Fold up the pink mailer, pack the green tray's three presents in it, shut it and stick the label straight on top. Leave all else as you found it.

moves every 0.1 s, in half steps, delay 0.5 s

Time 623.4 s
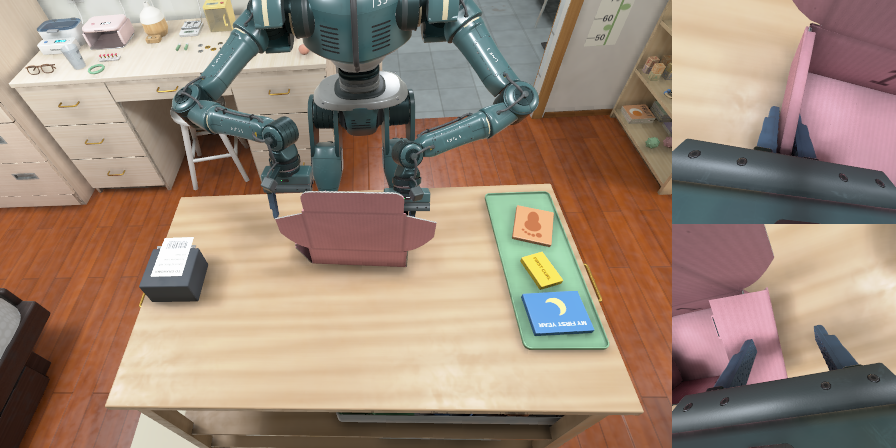C550 R457690416498597475400500510075e397645473 L522711409494585447401499510014e594657467

R500534500489500500500
hold
hold
hold
R499522496494500503460
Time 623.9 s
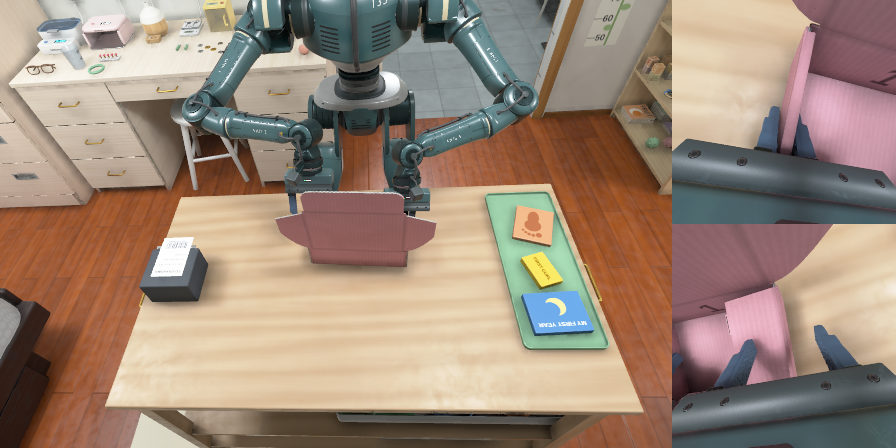C550 R466696415496590456400500510075e401650472 L522711409494584447401499510014e595658467

R500538494486500503460
R499538496489500503460
R494532497497500503460
R497520497500500500460
R499512496500500500461
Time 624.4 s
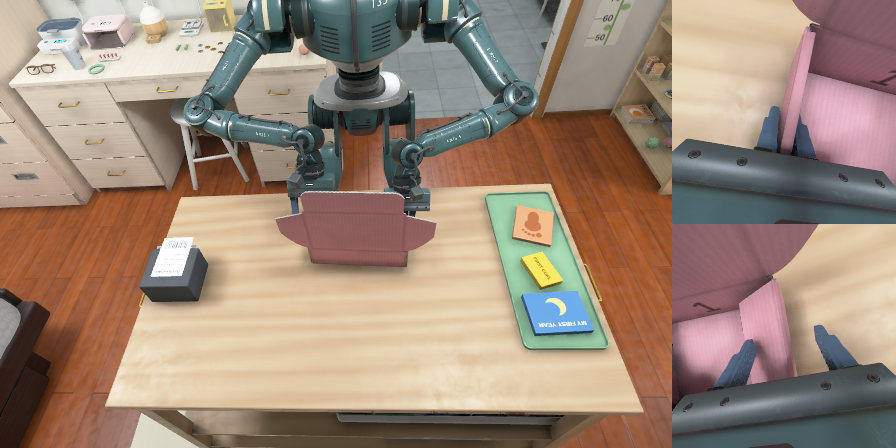C550 R466700415496587451401501510075e401653474 L522711409494584447401499510014e595658467

hold
hold
hold
hold
R499502499
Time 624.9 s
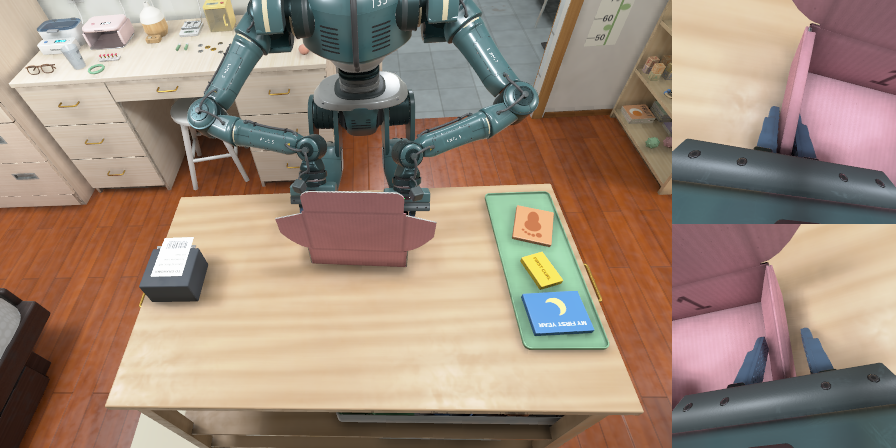C550 R467707414495584445400501510039e401657476 L522711409494584447401499510014e594658467

R499504499
R499516499
R501528499e503502500
R501540499
R501540499
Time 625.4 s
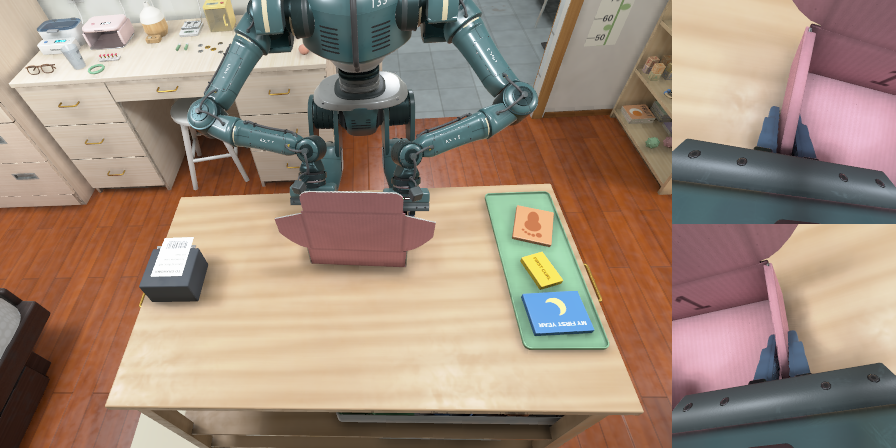C550 R466708414495584445401501510012e401657476 L521711409494584447400499510014e594658467

R503518500
R503498500
R503492500
R503494497
R503508497
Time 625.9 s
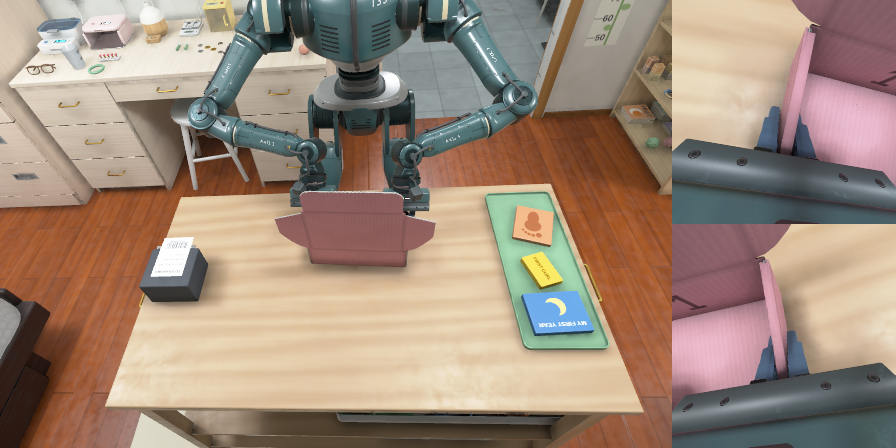C550 R466710414494583444401500511010e401657476 L521711408494584447400499510014e594658467

R503524497
R503530500
R501538501
R501540501
hold
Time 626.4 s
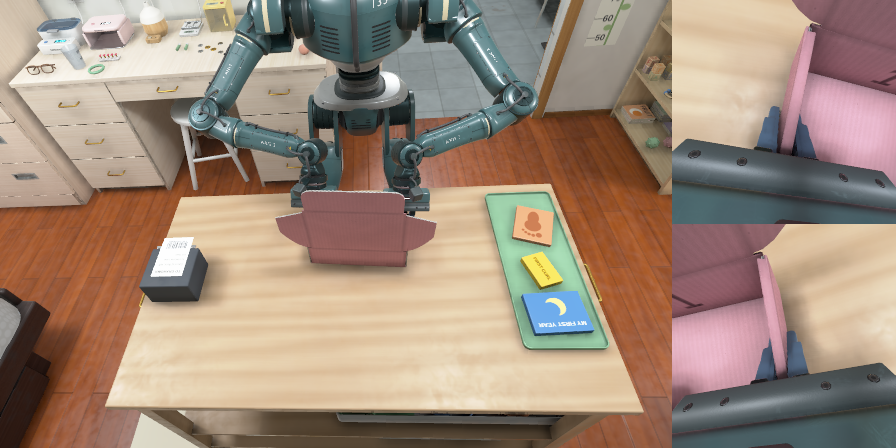C550 R466710414494584446401499511009e402657476 L522711408494585447400499510014e594658467

hold
hold
hold
R503532500499496501540 L504518499499500499540
R503532500499496501540 L506518497497500500540
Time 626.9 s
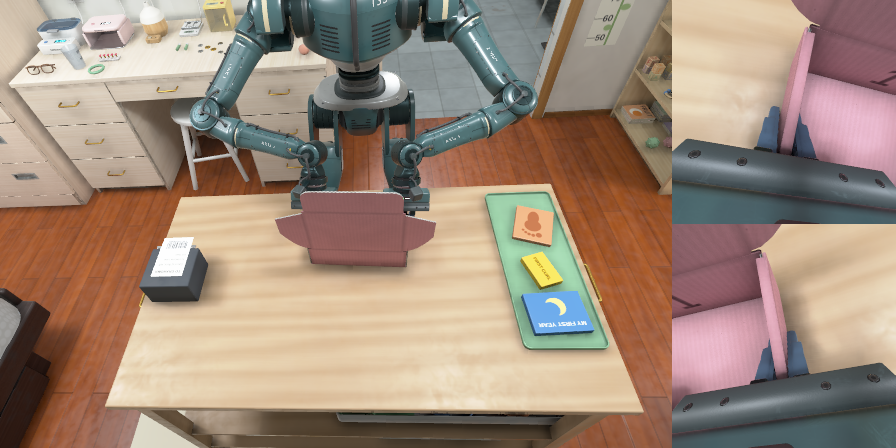C550 R466711414494584446401500511010e402658476 L522711408494584447400499510014e594658467

R500532500497498500540 L506516497497500500540
R500532500496500501540 L506518497497500500540
R499532499497500503532 L504518499497500497540
L506518497499500499540
L504518499497500500540
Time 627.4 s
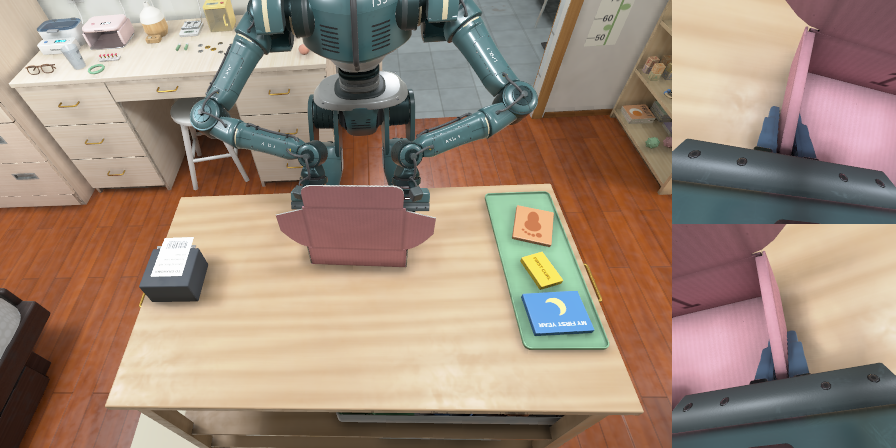C550 R466712414494584447401500511015e402658476 L522711409494585447400500510014e594658467

L506516497497500500540
L504518499499500499540
L506518497499498499540
L506518497497498500540
hold
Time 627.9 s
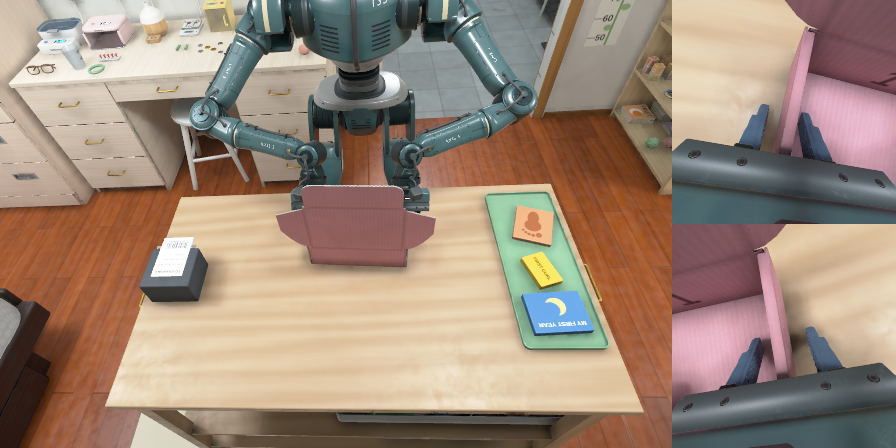C550 R467712414496585448400501509060e402658476 L522711409494585447401500510043e594658467

hold
hold
hold
hold
hold
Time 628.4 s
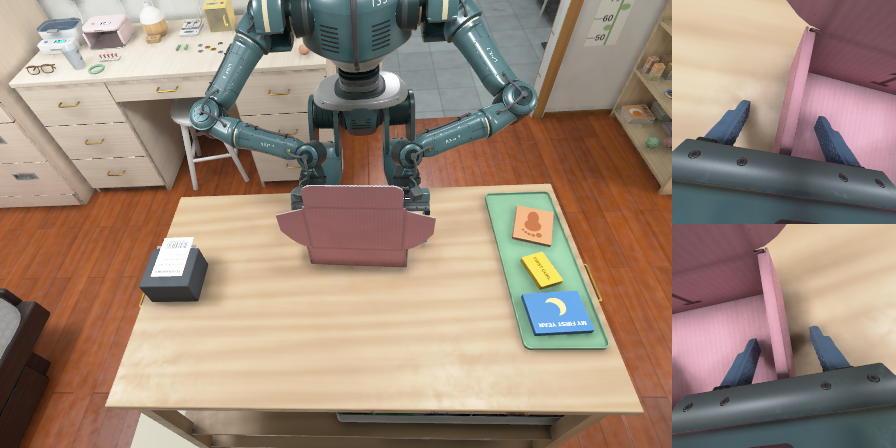C550 R467712414496585448400501509065e402658476 L522711408494584447400499510093e594658467

R497520497 L504512499
R497504497 L504502499
R499470501e494488497 L504468499
R500432506e489474491 L504424499
R498410513e485466490 L510400502497502500500
R493412515e485466493 L523404506
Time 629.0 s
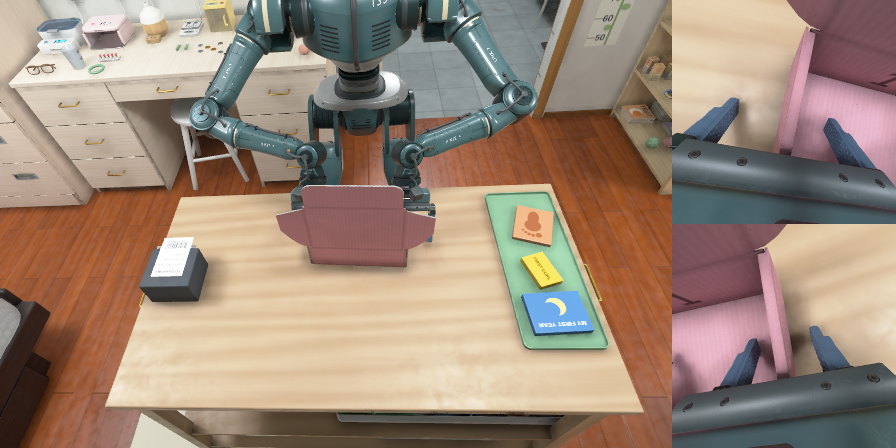C550 R467712414496585448400501509065e402658476 L522711408494584447400499509110e594658467

R480428514498484513500e476460498 L555430511503508497500
R466444514500462528500 L593456515507514496500
R456458515500448540500 L620478514510520493500
R450464515500444542500 L629490511511524492500
R448470515500444542500 L632502500516528490500
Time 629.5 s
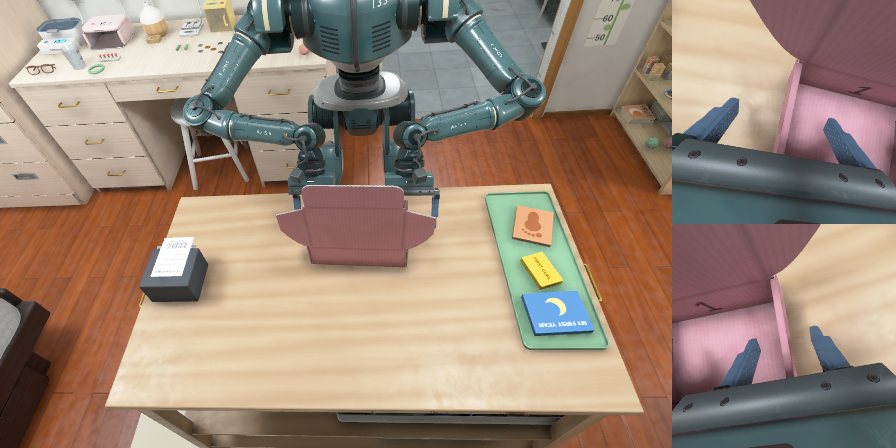C550 R466697416495584446400500509065e400653475 L524695409494584446401500510110e597653465

R449472511501444541500 L630514487518534490500
R453476504501444541500 L632522480520540489500
R456478501500444542500 L635524477520542486500
R459478501500444542500 L633524476520542486500
R459480498501444544500e471462531 L632524477519540487500e500488494
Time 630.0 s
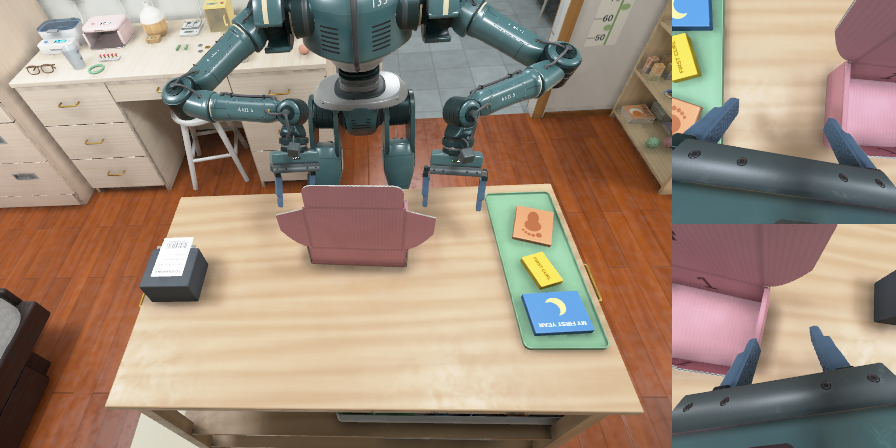C550 R456683420492582443409471471065e390641477 L551686412491588454404504527110e617640478

R462480495500442542500 L630524479519540487500
R462480495501444541500 L630522479520540486500
R472486497501460530500 L625522479519540487500
L613520479517536489500
L594518484514530489500
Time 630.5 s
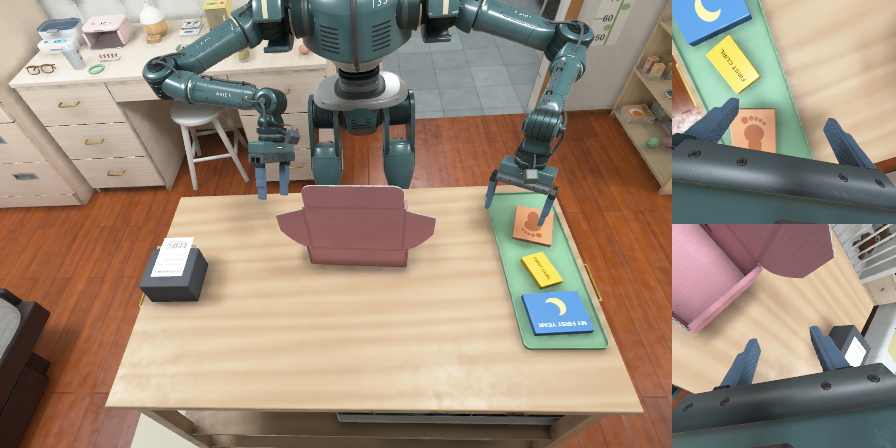C550 R443677422492578438452443433065e380631486 L587692406488596475420505560110e626633488

L551510492
L514504497501506496500
R499500501
hold
hold
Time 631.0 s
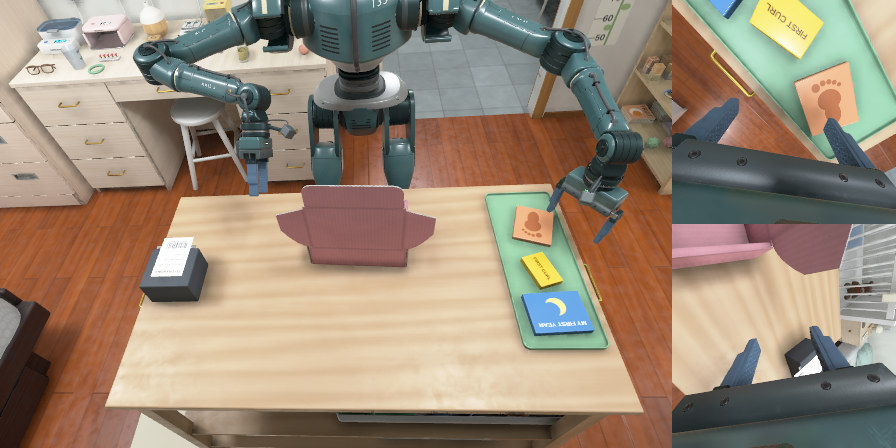C550 R437673421494577436493436424065e375625493 L620697400492599494446500584110e620634480

hold
R500500503
R501500504
R501500501
hold
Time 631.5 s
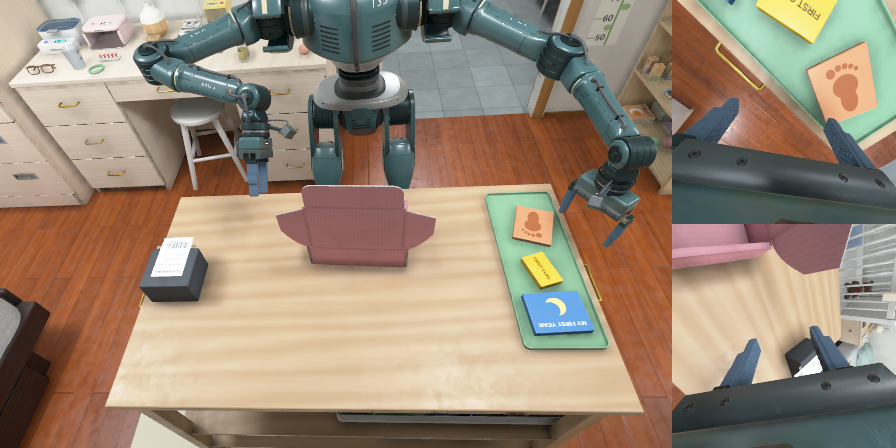C550 R437673421494577436492436424065e375625493 L624698399494600496450500587110e617634476

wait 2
B499502497
B498506492
B497511486
B496516480
B495521474
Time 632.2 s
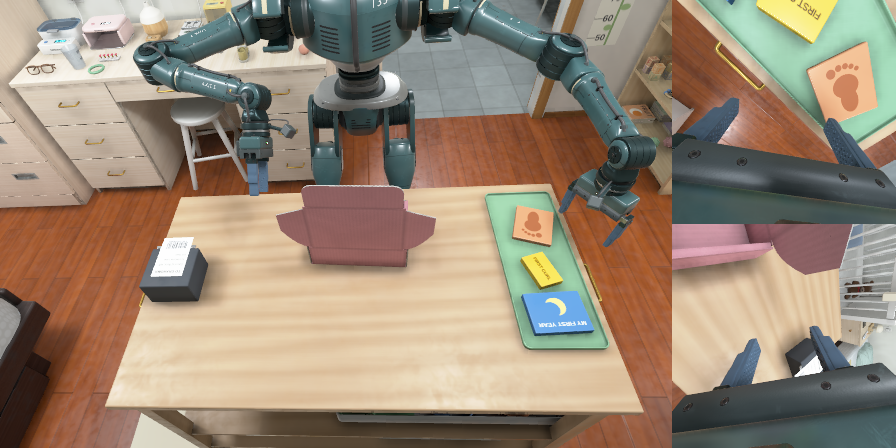C550 R437673421494577436492436424065e375625493 L624698399494600496450501587110e617634476

B495525469
B494528464
B493531460
B492534457
B492536454
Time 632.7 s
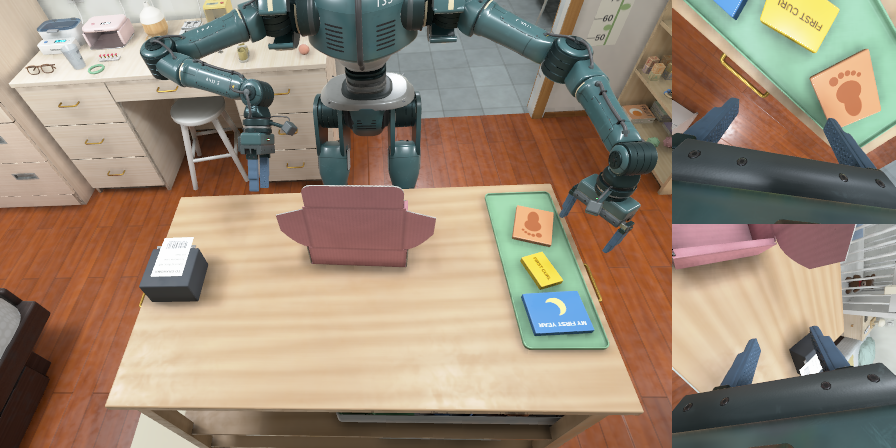C550 R437673427490577437488436424065e379625502 L622698394494600496455501589110e620634471

B492537453
B491538452
B491538453
B492536454
B493535455
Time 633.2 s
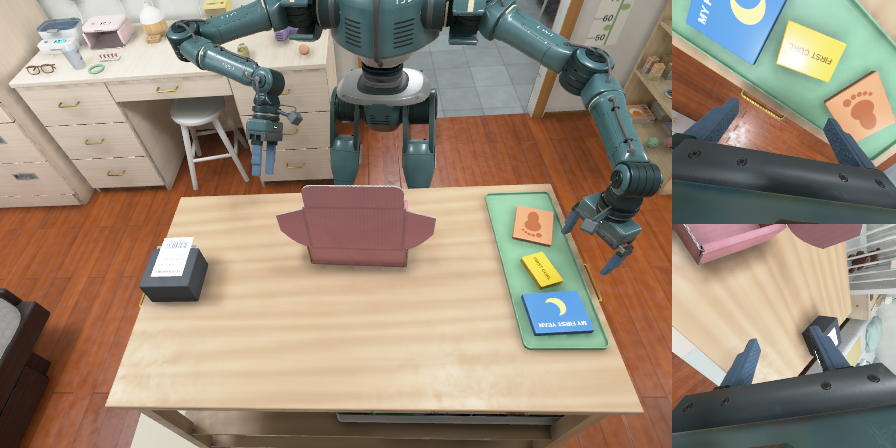C550 R438673439482577439477436427065e389625519 L617698381494600497468500595110e625634459

B493533458
B493530462
B494526467
B495522472
B495518477
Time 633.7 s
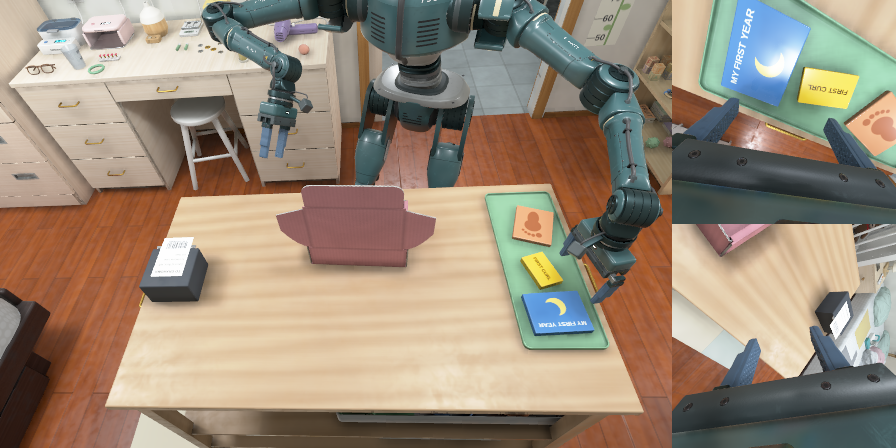C550 R442673454471577443465436432065e408625542 L607698366493600498485500599110e629634441

B496513483
B498508490
hold
hold
hold
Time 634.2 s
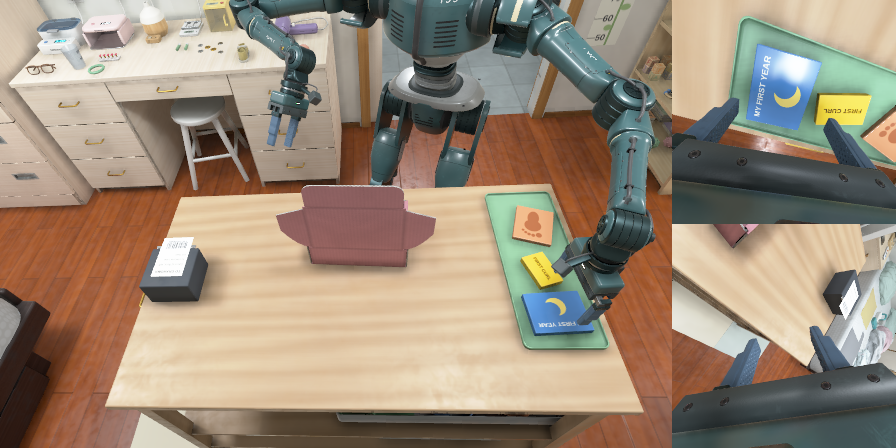C550 R446673464464577447456436437065e425625556 L599698356493600499498500600110e630634427

hold
hold
L510526499500500500495
L518550499
L517554497500498500500
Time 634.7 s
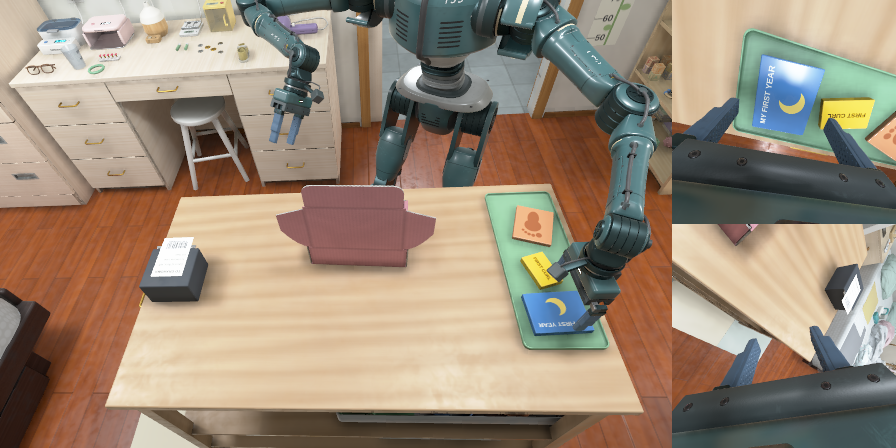C550 R447673466463577448455436438065e429625560 L597698354493600500500500600110e630634423

L511548497
L506542500
L501536501500500500500
L500520500
hold
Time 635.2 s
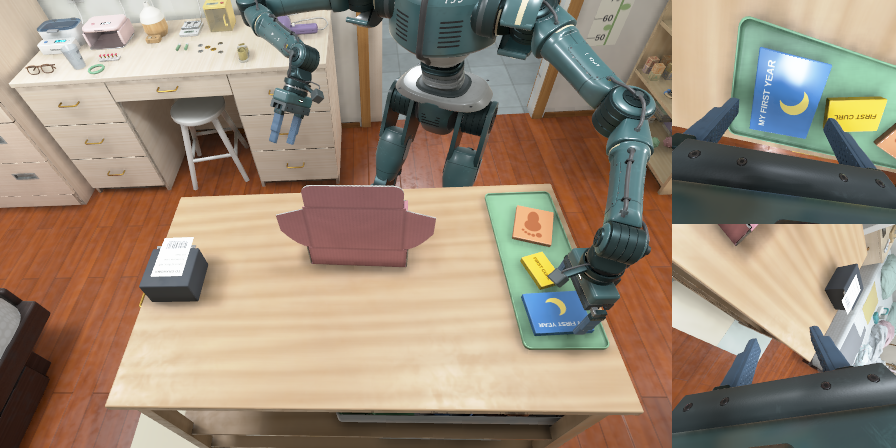C550 R447673466463577448455436438065e429625560 L600705354493600500500500600110e630636424

hold
hold
L500500500500500500496
hold
L500500500500500500496
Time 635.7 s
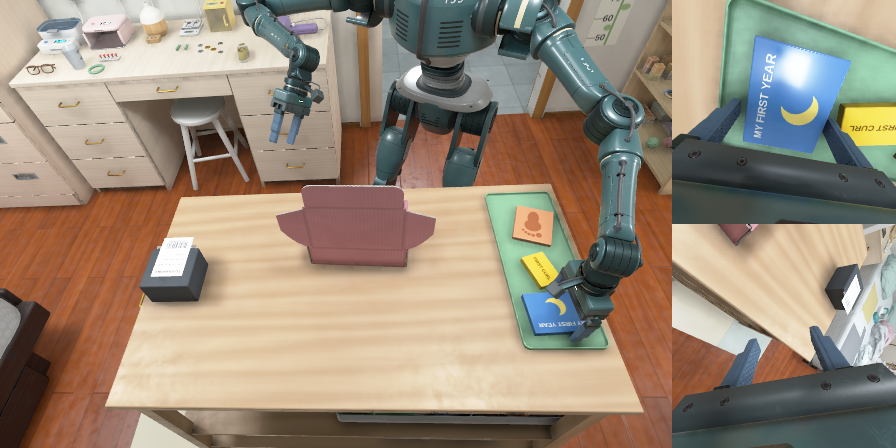C550 R447673466463577448455436438065e429625560 L601714354493600500499500600105e627641424

L500500500500500500496
L500500500500500500496
L500500500500500500496
L500500500500500500496
hold
L500480500
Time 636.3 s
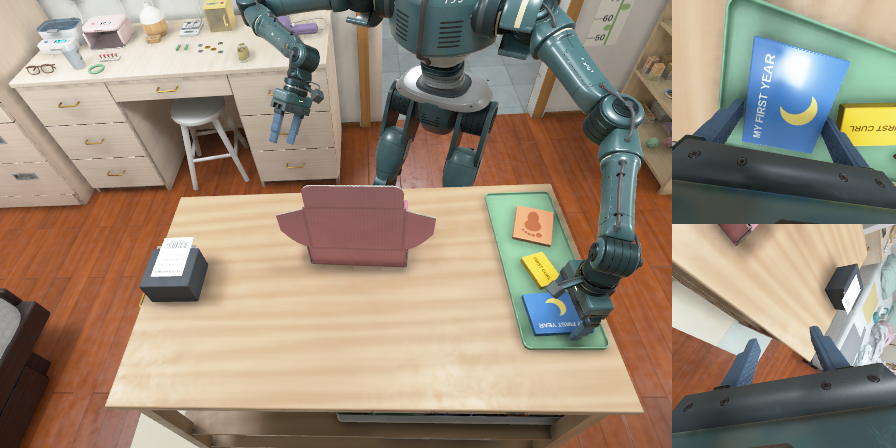C550 R447673466463577448455436438065e429625560 L601714354493600500499500600097e627641424

L500446500
L493424513500492500500
L480428537500476500500
L464446563500458500500
L451460587500444500500e561474525
L441468603501436501500
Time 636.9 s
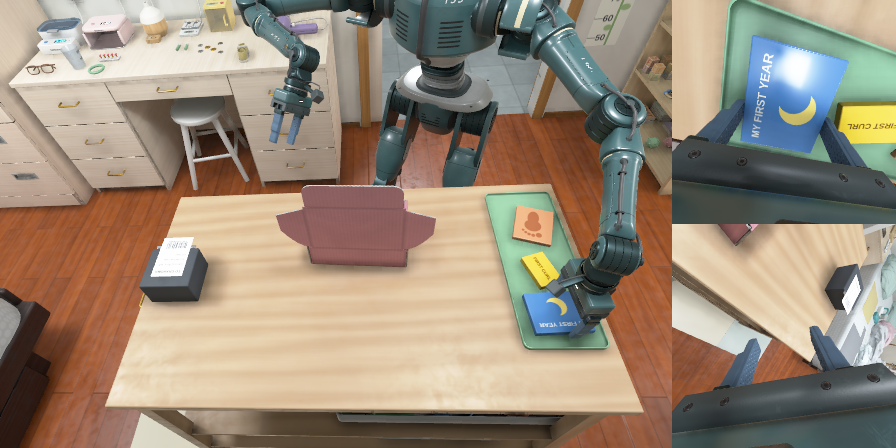C550 R447673466463577448455436438065e429625560 L601711354493600500499500600095e627640424

L438470611500430503500
L438470611501430501500
L437470612501428501500
L435470608501428501500
L434470607500428500500
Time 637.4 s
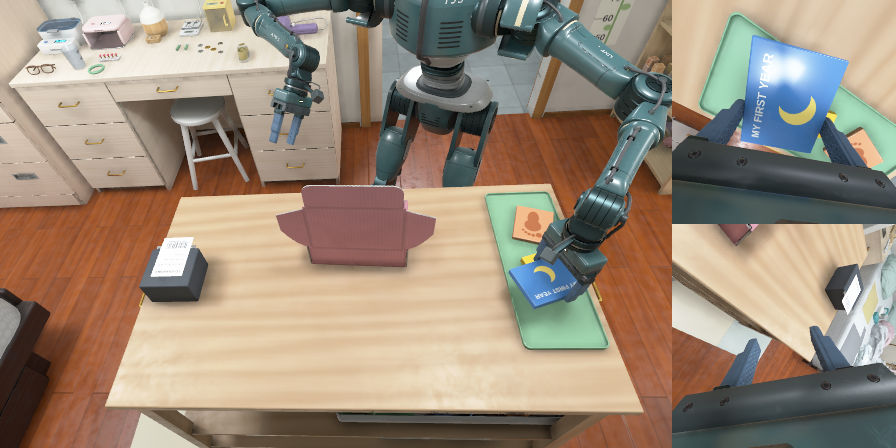C550 R447673466463577448455436438065e429625560 L591694372494600497460501592095e644632430

L421476594500438500500
L403486567501458501500
L385496540501474501500e403526455
L374502520501482501500e382522456
L368504514499486501500e373522465
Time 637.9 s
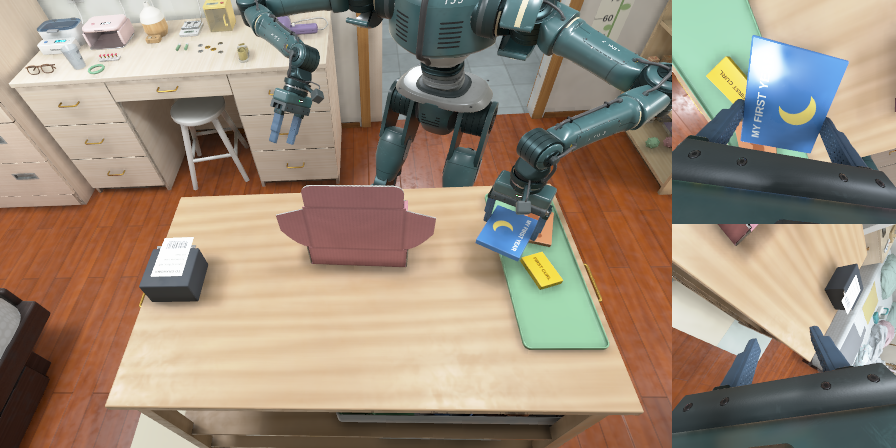C550 R447673466463577448455436438065e429625560 L576687399496600494416500554095e648630432

L368506514499488501500e372520477
L368506514499488501500e371516489
L368504511499488501500e370508499
L371506511499488501500e374500508
L377510511499488501500
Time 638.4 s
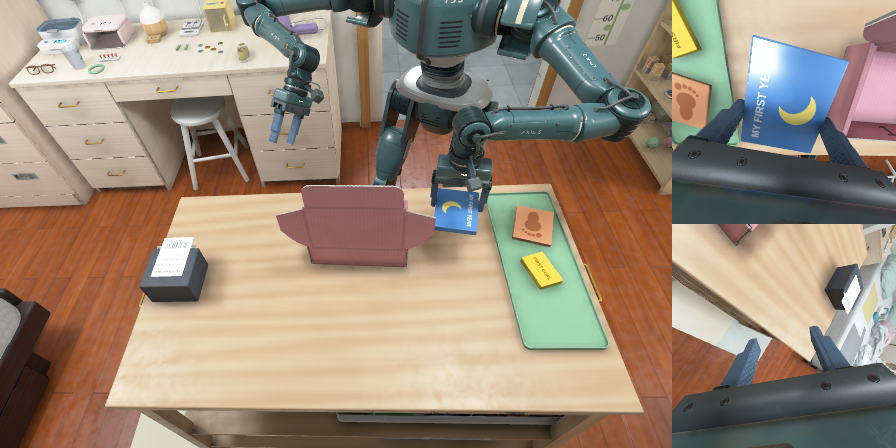C550 R447673466463577448455436438065e429625560 L548685412499600494403500524095e627636422

L390518507500492503500
L407532499
L434534495499500501500
L469520497
hold
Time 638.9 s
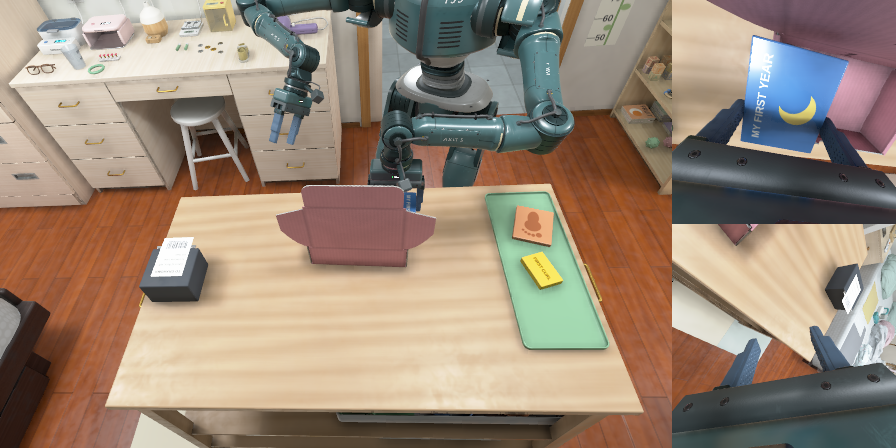C550 R447673466463577448455436438065e429625560 L513687416500600493401501513095e592639420

hold
hold
L499530501
L497558503
L496572504
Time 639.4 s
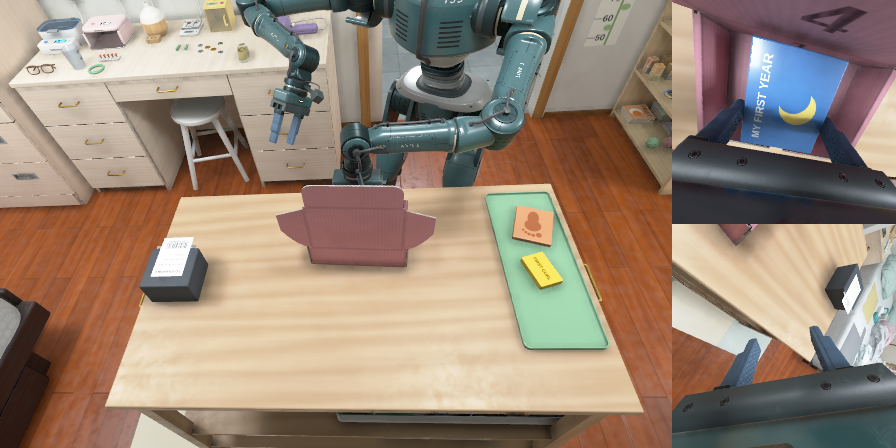C550 R447673466463577448455436438065e429625560 L495692416499600493401500510095e571640427

L496566504
L499558504
L500546503
L500534500
L500526500
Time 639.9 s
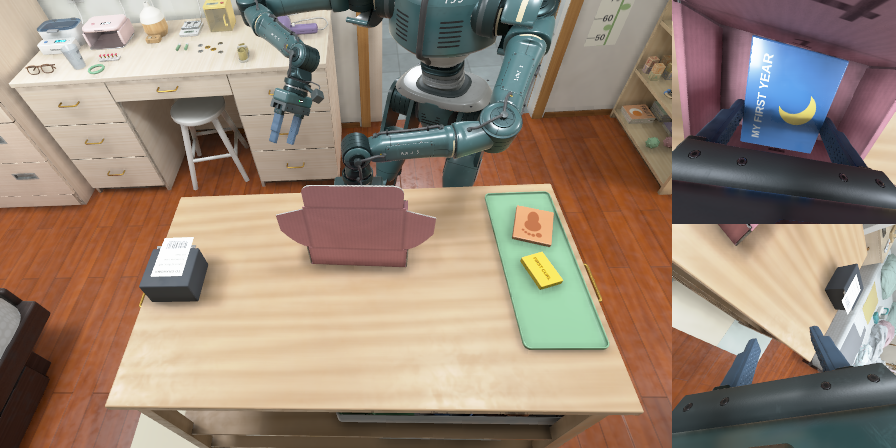C550 R447673466463577448455436438065e429625560 L495700417499600493401500510095e570643428

L500514500
hold
hold
hold
L501514501501500499512
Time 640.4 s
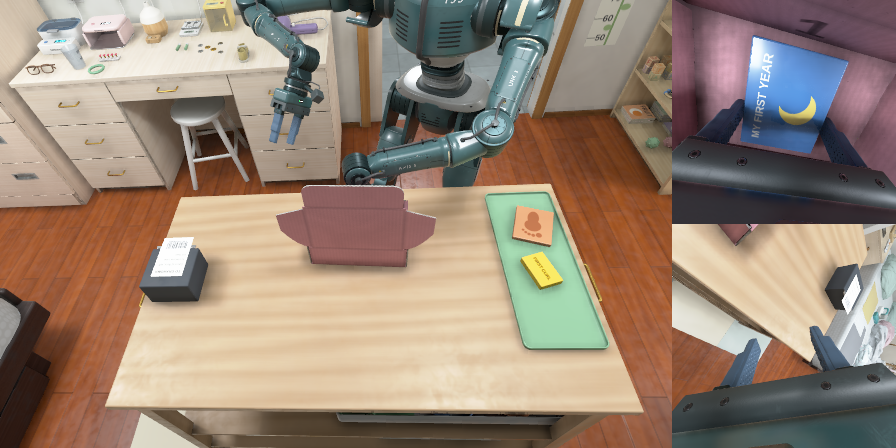C550 R447673466463577448455436438065e429625560 L494713417499600493401499510095e569650431

hold
hold
hold
L501500501
L501464501e502478487
L500420503e504460479
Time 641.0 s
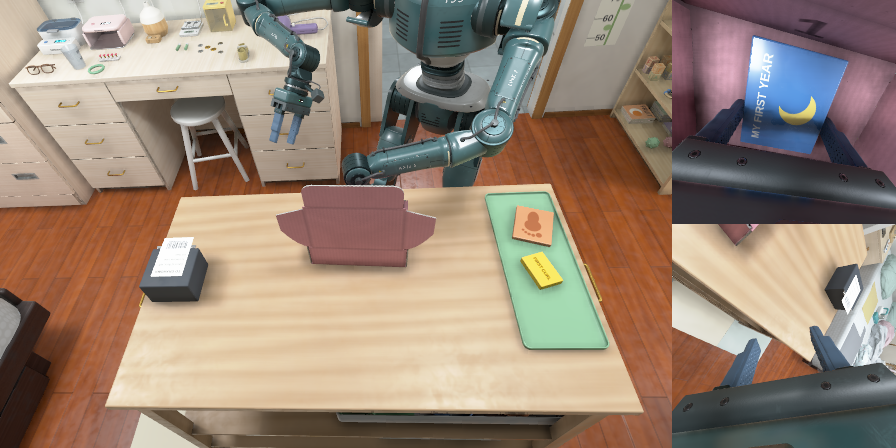C550 R447673467463577448455436438065e429625560 L494714417499600493401500510098e569650432

L501394501e506452477
L511400503
L544426499
L581454494500502500500
L610474493
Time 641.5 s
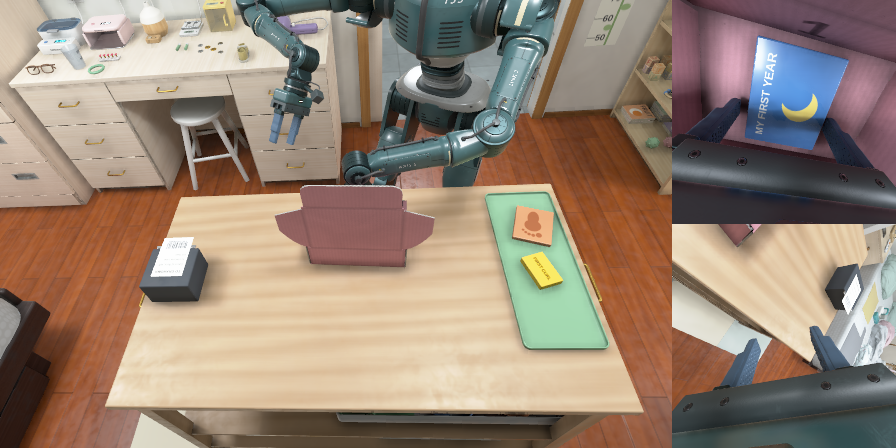C550 R447673466463577448455436438065e429625560 L494709417499600493401500511107e569649431

L626488492501502499500
L632492492501502499500e630494482
L634492492501502499500
L634494492501504499500
L634498494501504499500
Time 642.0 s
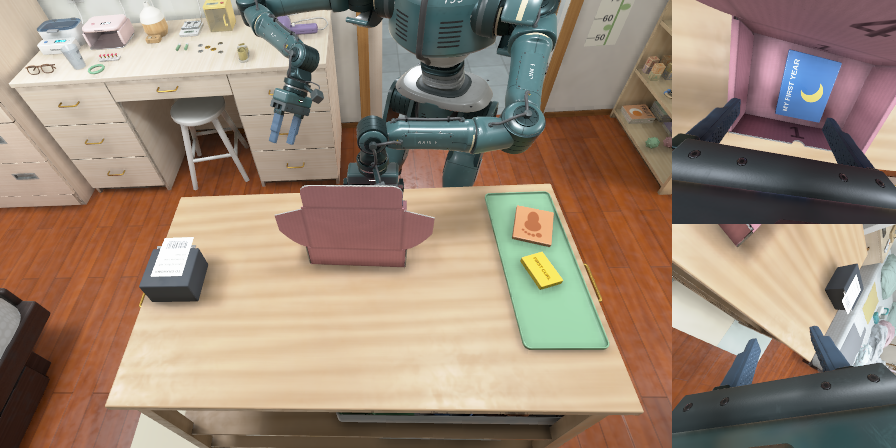C550 R447673466463577448455436438065e429625560 L506689417498600493401499512107e580641423

L633508499501508499500
L633520501501512499500
L630526504501514499500
L630528507500514497500
L630530507499514499500
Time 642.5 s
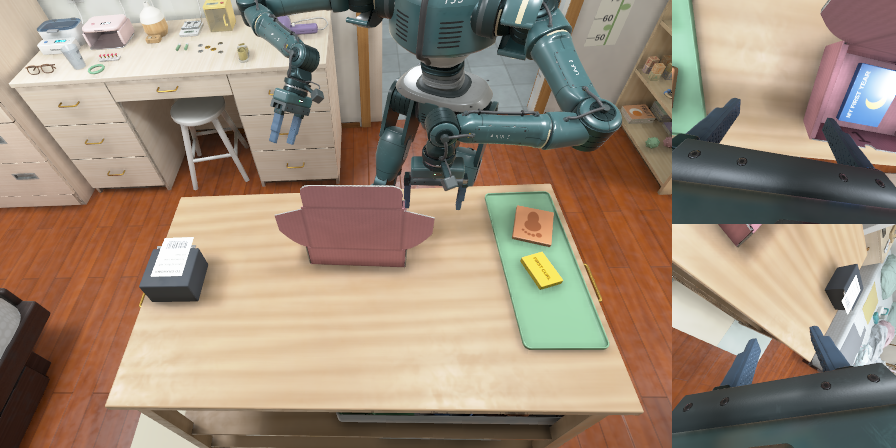C550 R447673466463577448455436438065e429625560 L541686415498600493401499514107e614639420

L629530506500514500500
L631530506501516499500
L622526507501514499500
L578516505500508500500
hold
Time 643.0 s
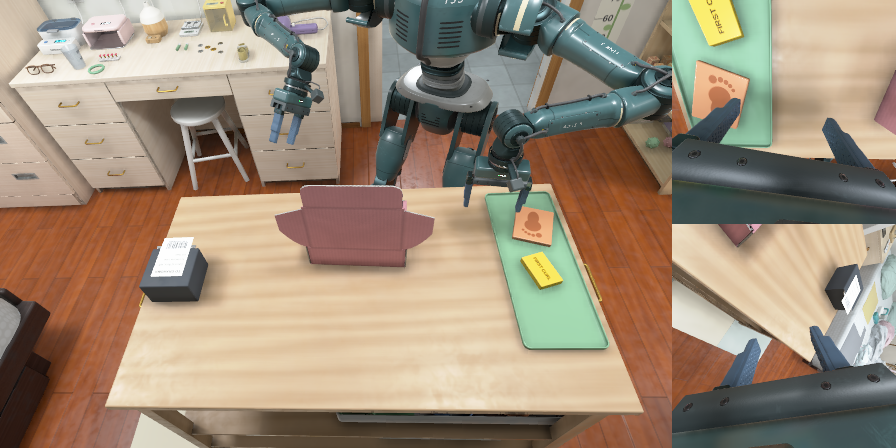C550 R447673466463577448455436438065e429625560 L576692415498600493403500525107e648633433

hold
hold
hold
hold
L500526497
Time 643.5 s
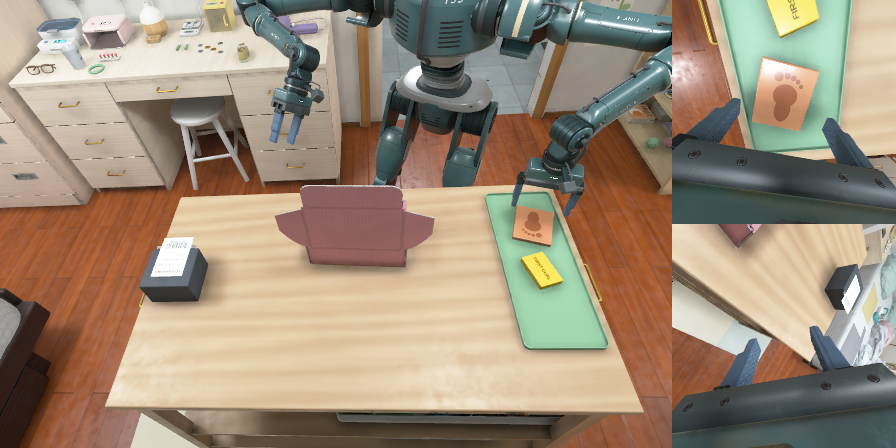C550 R447673467463577448455436438065e429625560 L604699417497600493406499535107e668617452

L500552494
L501558496
L500548497
L500542500
L501534499
L500520500500502500500
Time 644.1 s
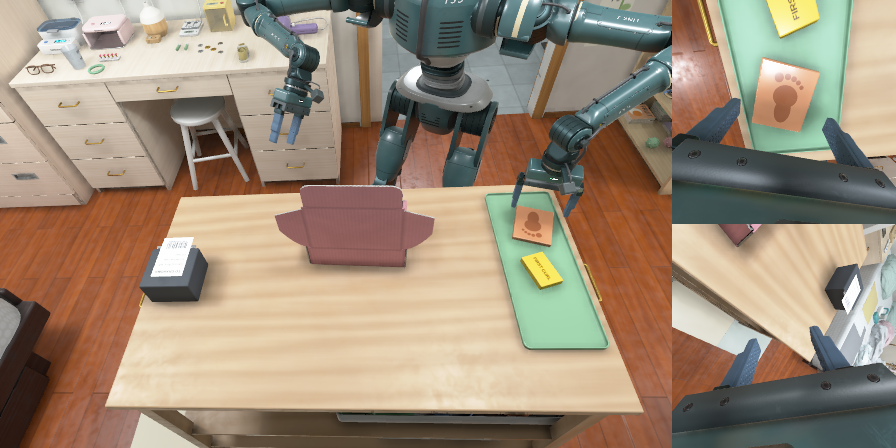C550 R447673466463577448455436438065e429625560 L603700416497600493406500535107e668618452

hold
hold
hold
hold
L500500500500500500496
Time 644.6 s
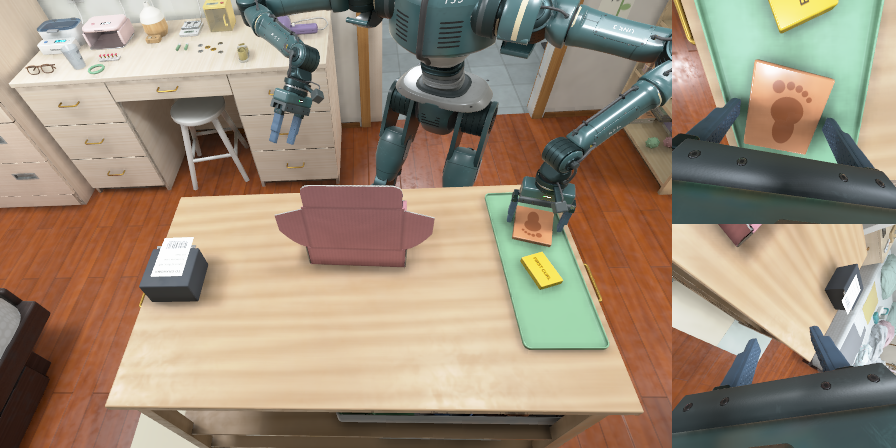C550 R447673466463577448455436438065e429625560 L603713416497600493406499535107e665622448

hold
L500500500500500500496
hold
L500500500500500500496
hold
L500500500500500500496
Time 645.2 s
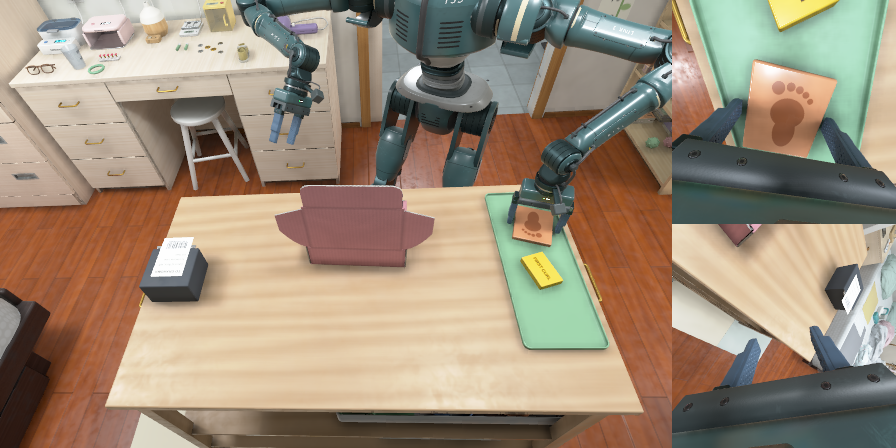C550 R447673466463577448455436438065e429625560 L604714416497600494407500536103e665623448

hold
L500500500500500500496
hold
L500494500500500500496
L500464500
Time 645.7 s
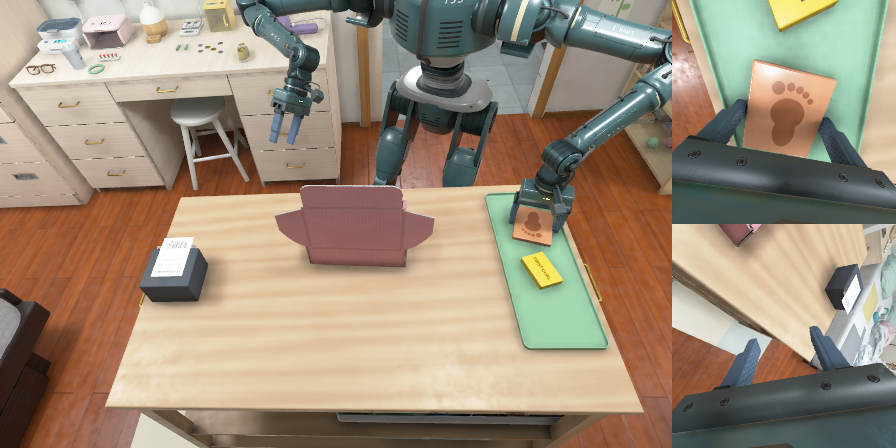C550 R447673466463577448455436438065e429625560 L604714416497600494407499536090e665623448

L494430497500498500500
L472418497500494500500
L445426492500490500500
L412438488500484500500
L391444483500480500500e433546429
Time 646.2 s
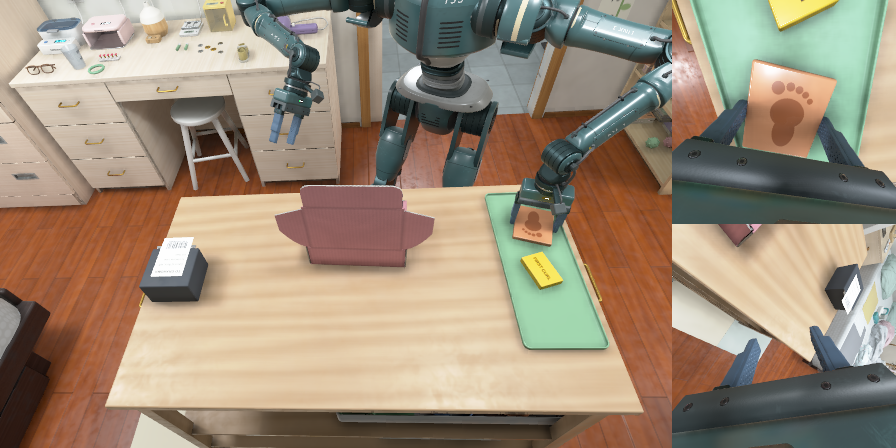C550 R447673466463577448455436438065e429625560 L604713416497600494407499536090e665623448

L379448482500478500500
L377452483500480500500
L377468492500486500500
L373484496499492501500
L370496501499496501500
